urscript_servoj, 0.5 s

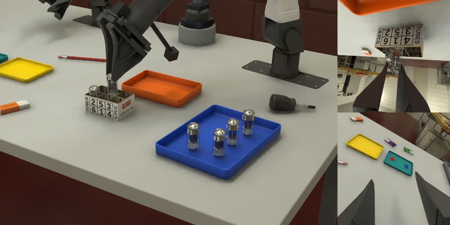R joints -56 -62 174 22 30 102, 273 -316 117, 92 18 -35, 36 -73 58, 75. L joints 26 4 123 5 94 3, 445 123 75, 70 -27 -66, 36 93 0, 21. Camera 1183 859 506, -70 -56 -45, -63 78 0
servoj([-0.9845, -1.0800, 3.0287, 0.3855, 0.5243, 1.7798]) # right
rq_move(0) # right
servoj([0.4502, 0.0696, 2.1407, 0.0871, 1.6325, 0.0486]) # left
rq_move(183) # left

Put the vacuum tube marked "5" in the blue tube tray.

servoj([0.3072, -0.0867, 2.0744, 0.2987, 1.6134, 0.0426]) # left
rq_move(191) # left
